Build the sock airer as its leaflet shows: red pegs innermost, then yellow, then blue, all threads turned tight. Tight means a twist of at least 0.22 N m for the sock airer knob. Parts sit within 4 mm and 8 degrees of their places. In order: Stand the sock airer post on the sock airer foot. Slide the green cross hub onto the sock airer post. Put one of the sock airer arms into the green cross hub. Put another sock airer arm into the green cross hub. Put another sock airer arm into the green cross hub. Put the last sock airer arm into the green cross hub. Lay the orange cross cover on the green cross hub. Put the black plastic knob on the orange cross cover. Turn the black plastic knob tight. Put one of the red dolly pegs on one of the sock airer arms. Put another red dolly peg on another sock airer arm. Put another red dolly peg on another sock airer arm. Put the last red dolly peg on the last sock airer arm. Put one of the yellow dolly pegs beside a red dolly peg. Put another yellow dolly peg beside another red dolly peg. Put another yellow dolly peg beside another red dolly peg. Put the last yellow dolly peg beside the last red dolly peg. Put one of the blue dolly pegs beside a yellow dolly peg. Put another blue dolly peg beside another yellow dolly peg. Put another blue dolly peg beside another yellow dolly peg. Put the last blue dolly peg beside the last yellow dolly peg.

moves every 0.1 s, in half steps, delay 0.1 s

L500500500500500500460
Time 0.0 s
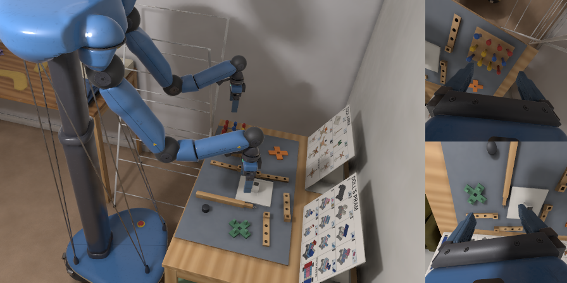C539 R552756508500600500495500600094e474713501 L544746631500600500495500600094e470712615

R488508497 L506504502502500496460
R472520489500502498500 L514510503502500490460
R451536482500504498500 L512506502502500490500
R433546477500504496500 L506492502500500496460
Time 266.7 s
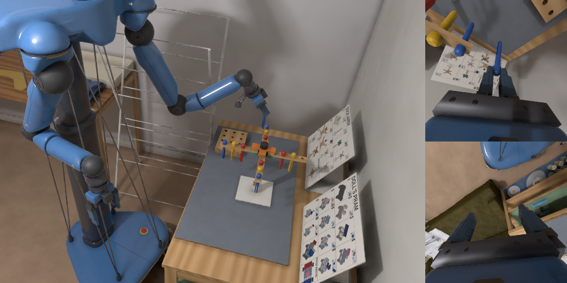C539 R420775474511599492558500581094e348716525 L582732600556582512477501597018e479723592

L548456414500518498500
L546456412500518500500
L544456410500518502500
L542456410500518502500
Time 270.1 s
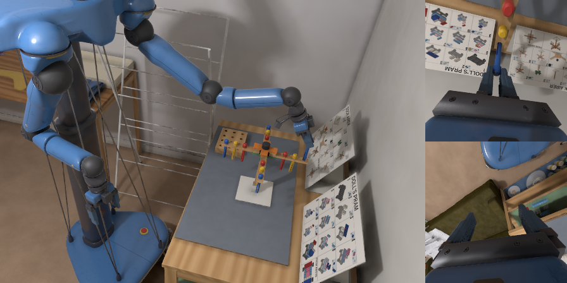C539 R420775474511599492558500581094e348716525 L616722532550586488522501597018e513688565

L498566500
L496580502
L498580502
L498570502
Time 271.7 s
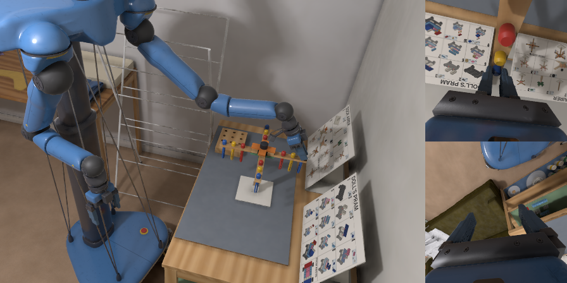C539 R420775474511599492558500581094e348716525 L614738532552584487524501597027e508695567

hold
L498496500
L498474500
L494450502
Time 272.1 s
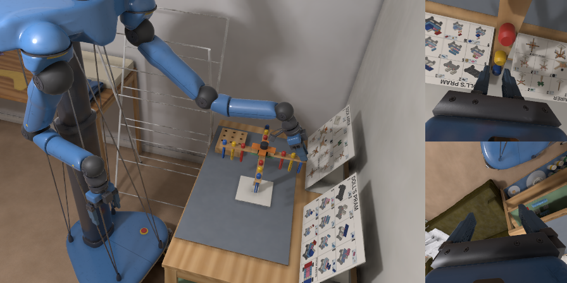C539 R420775474511599492558500581094e348716525 L614738532552584487524501597030e508695567

L476430507500500498500
L451422516500500494500
L427434523498500492500
L409450530498500492540
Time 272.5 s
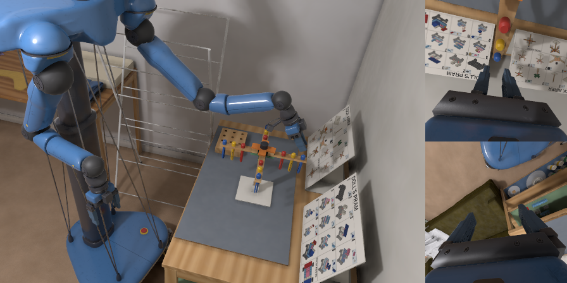C539 R420775474511599492558500581094e348716525 L608724534554583487524500597030e505700568

L401464532498500492540
L399474534498500490540
L399480534498500490540
L397484532498500490540
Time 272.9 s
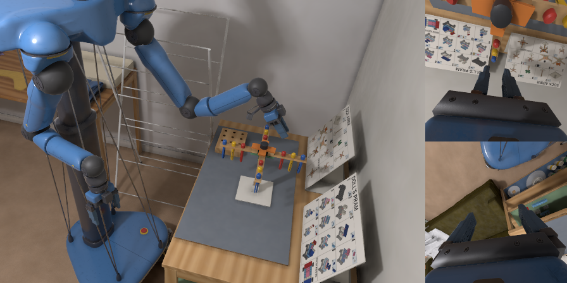C539 R420775474511599492558500581094e348716525 L587715541560579485524501597030e490714572

L397484532500500492540
L401486534500498492539
L413488530498498492500
L429490523498500494500
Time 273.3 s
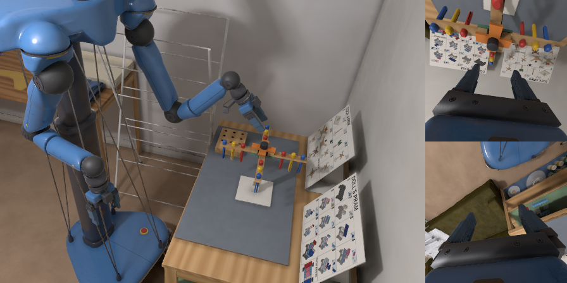C539 R420775474511599492558500581094e348716525 L565712548565574484524500597070e473724578

R500500500 L451494516
L468498511500500498500
L486498505
L496500500
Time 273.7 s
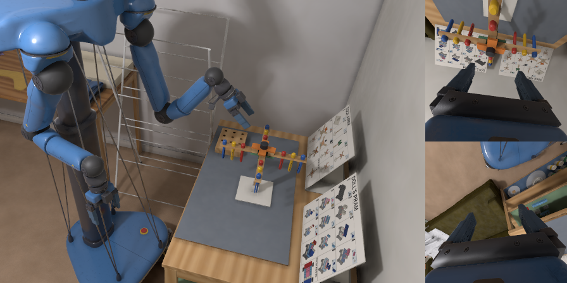C539 R420775474511599492558500581094e348716525 L554710551568572483524500597089e464728581

hold
hold
hold
hold
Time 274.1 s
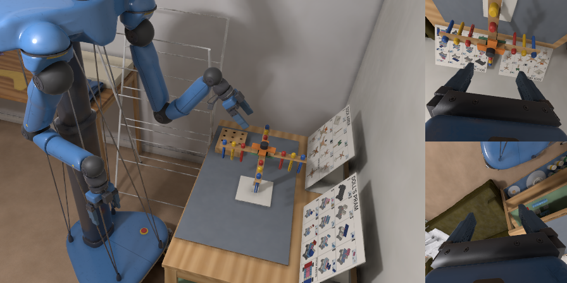C539 R420775474511599492558500581094e348716525 L553710552568571483524500597094e463728581

hold
hold
hold
hold
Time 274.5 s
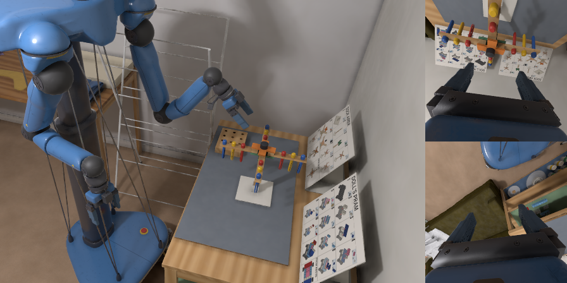C539 R420775474511599492558500581094e348716525 L553710552568571483524500597094e464728581

hold
hold
hold
hold
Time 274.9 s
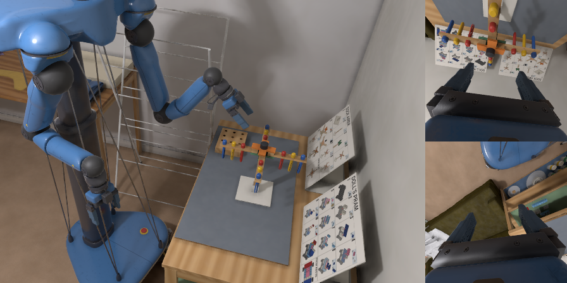C539 R420775474511599492558500581094e348716525 L553710552568571483524500597094e464728581

done
